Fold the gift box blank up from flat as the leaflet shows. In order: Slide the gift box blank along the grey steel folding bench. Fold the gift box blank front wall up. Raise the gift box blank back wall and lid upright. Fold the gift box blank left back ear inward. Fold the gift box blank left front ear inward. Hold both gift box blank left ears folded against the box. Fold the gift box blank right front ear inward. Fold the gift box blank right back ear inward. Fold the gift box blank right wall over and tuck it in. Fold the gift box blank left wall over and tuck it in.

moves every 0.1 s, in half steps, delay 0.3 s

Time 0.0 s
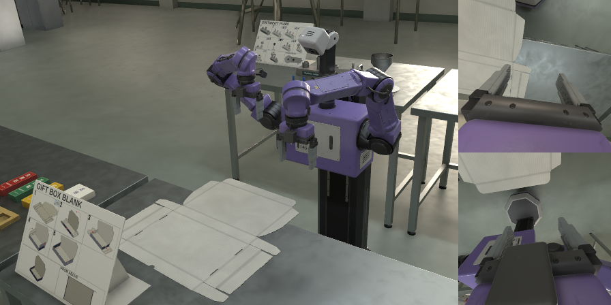C526 R504676686500600500421500561094e477653758 L539678586500600501579500438094e608635632

hold
R500496500 L500496500
R500488500e500488500 L500488500e500488500
R500476500e500476500 L500476500e500476500
R500460500e500460500 L500460500e500458500
R500448500e500448500 L500448500e500448500
R500434500e502438498 L500434500e498442500
R500430500e504434499 L500430500e498440500
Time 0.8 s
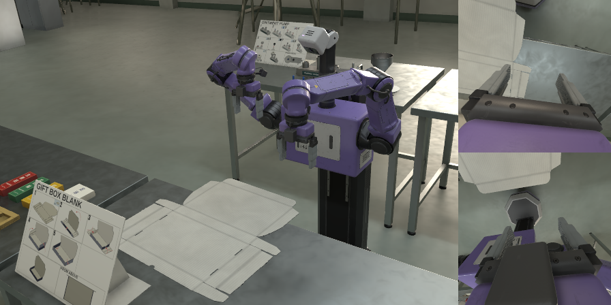C526 R504675686500600500421500561094e478651758 L539677586500600501579500439094e608634632

R500428500e504434499 L500430500e498440502
R502434500e502438500 L500434500e500440500
R502438500e500440500 L502438500e500440500
R500444500e500442500 L500442500e502440500
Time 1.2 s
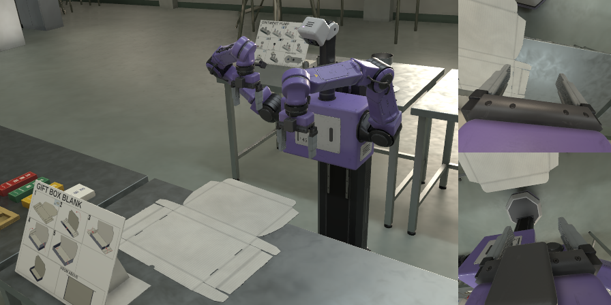C526 R504665686500600500421500561094e478643758 L539668586500600500579500439094e608626632

R500444500e500442500 L500442500e500440500
R500442500e500442500 L500442500e500440500
R500440500e500442500 L500440500e500440500
R500440500e500442500 L500440500e500440500
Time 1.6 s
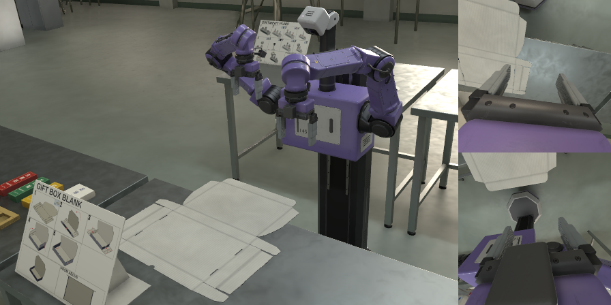C526 R504655686500600500421500561094e478633758 L539658586500600501579500438094e608616632

R500442500e500442500 L500442500e500440500
R500442500e500442500 L500442500e500440500
R500442500e500442500 L500442500e500440500
R500440500e500442500 L500440500e500440500
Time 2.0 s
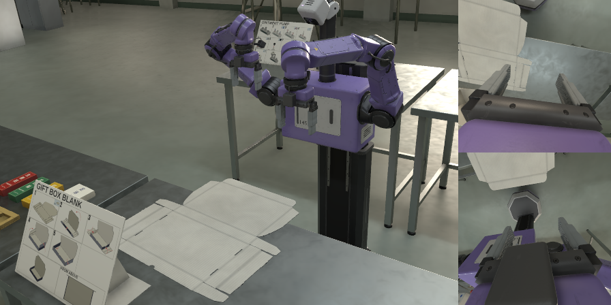C526 R504645686500600500421500561094e478622758 L539647586500600500579500438094e608605632

R500440500e500442500 L502440500e502440500
R500444500e500442500 L502444500e502442500
R500452500e498446502 L502452500e502442500
R502462500e496456501 L500462500e502450498
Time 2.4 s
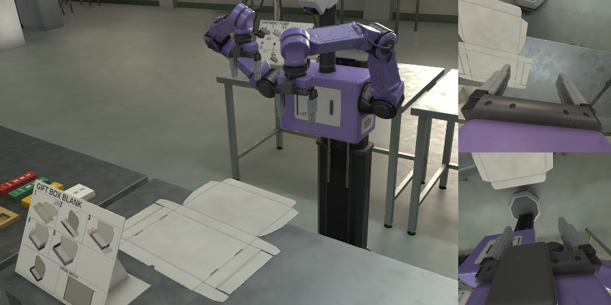C526 R504637686500600500421500561094e478615758 L539640586500600501579500438094e608598632

Le502466498
hold
R500496500
hold
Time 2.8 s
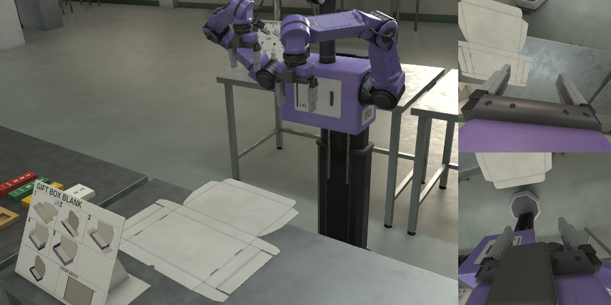C526 R504629686500600500421500561094e478606758 L539632586500600501579500438094e608589632

hold
B502500500
B512500500
B527500500
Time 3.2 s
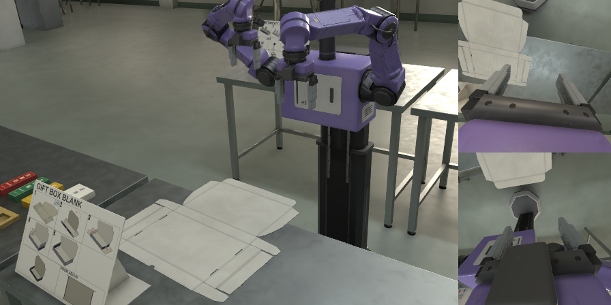C526 R504628686500600500421500561094e477605758 L539630586500600501579500438094e608587632

B543500501
B554500501
B561500501
B563500501
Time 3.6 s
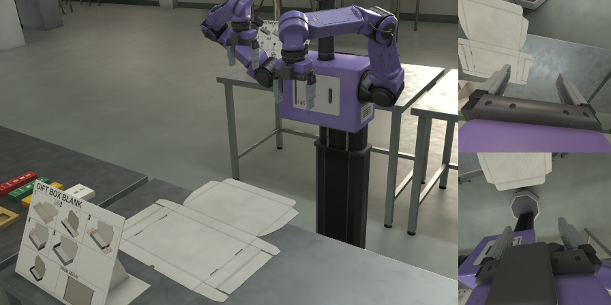C526 R502627682499600500421500561094e475604755 L536629583500600500579500438094e605587628

B560500501
B552500501
B539500500
B523500500
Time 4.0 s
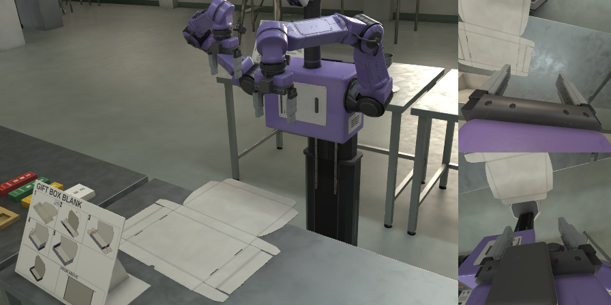C526 R484628658500600500421500561094e457604732 L518631559500600501579500439094e588587606

hold
hold
hold
hold
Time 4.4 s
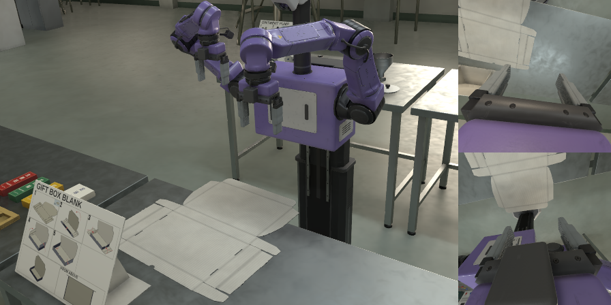C526 R476628649500600501421500561094e450604723 L511631550501600501579500439094e581587597

hold
hold
hold
hold
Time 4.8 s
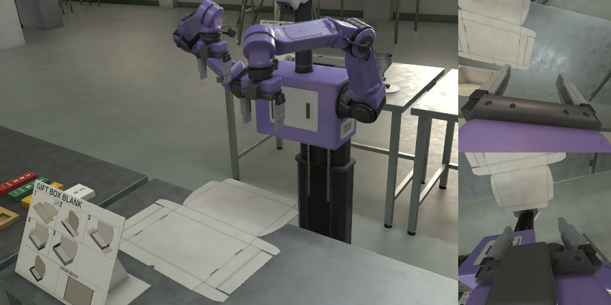C526 R478628651500600500421500561094e450604723 L513630552500600500579500439094e581587597

hold
hold
hold
hold
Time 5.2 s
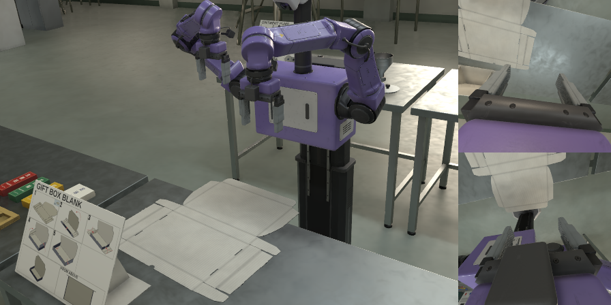C526 R477628650500600500421500561094e450604723 L512630551500600501579500439094e581587597

hold
hold
R498500500
R491504490498502502500
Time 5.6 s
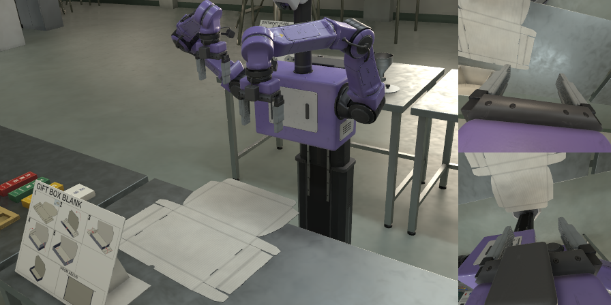C526 R477628650500600500421500561094e450604723 L512630551500600501579500439094e581587597

R479508478495504505500
R466514464490508509500
R450518451486510512500
R436524436481514515500
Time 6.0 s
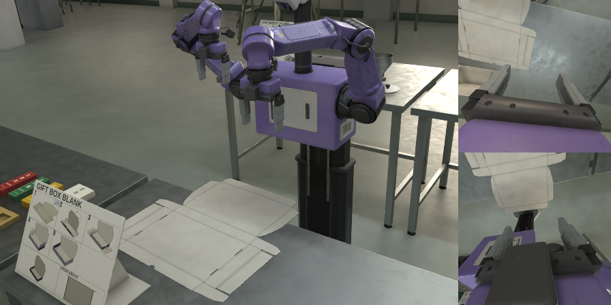C526 R477628650500600500421500561094e450605723 L512630551500600500579500439094e581587597

R422530424477516518500
R408536411472518520500e487512484
R393540401468518523500e485514483
R383544391463520526500e483516481
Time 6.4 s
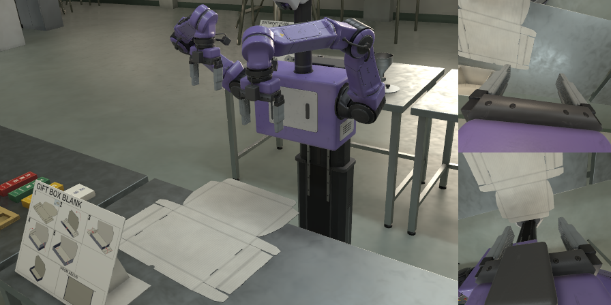C526 R469631642493600493425500566094e449605721 L512630551500600500579500439094e581587597

R374546385461520528500e479520478
R368550380456518529500e476524476
R367554378455516529500e474528473
R367558378450512530500e474530475
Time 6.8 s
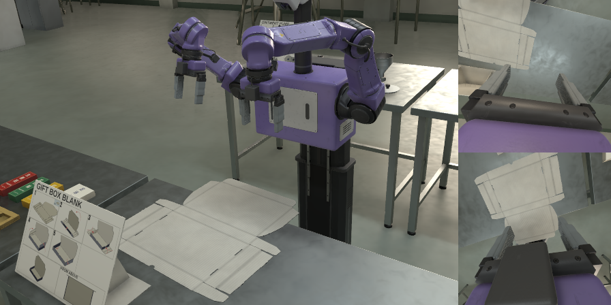C526 R453637627480596478432503573094e446607718 L512630551500600500579500439094e581587597

R373562379449506528500e474534475
R384566383447500527500e474538475
R399572387447492523500e474540475
R417576394448486520500e474542475
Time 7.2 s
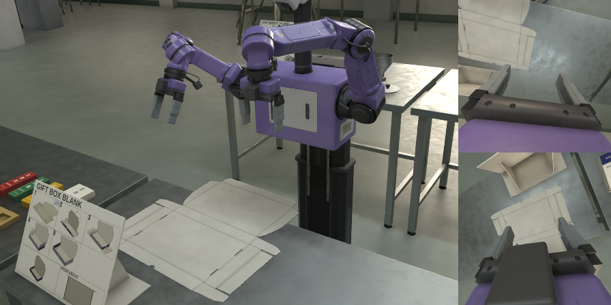C526 R433646608464584459437510577094e443611713 L512630551500600500579500439094e581587597

R438578400449476516500e475544478
R463574408451468514500e477544478
R488566417452460510500e481540481
R513554425456450509500e483538481
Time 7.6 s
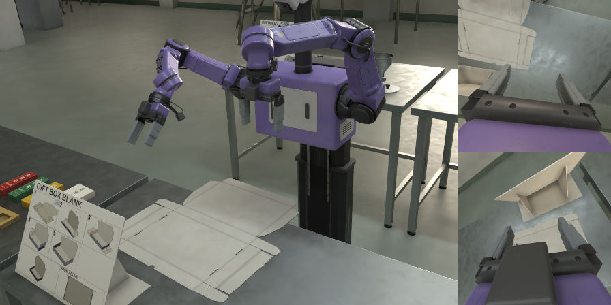C526 R417657590456565438433523571094e439616709 L512630551500600500579500439094e581587597

R537542435461442505500e485536481
R557532449467434503500e488530486
R573530466477428502500e490526486
R583534488492424501500e492522486
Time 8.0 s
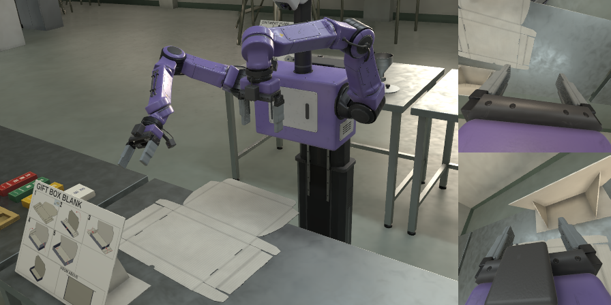C526 R414667577469544416419533548094e436622705 L512630551500600500579500439094e581587597

R583548510508422503500e494516487
R576566531524426504500e496512485
R560588555541432507500e498508486
R538602573553442509500e498508486
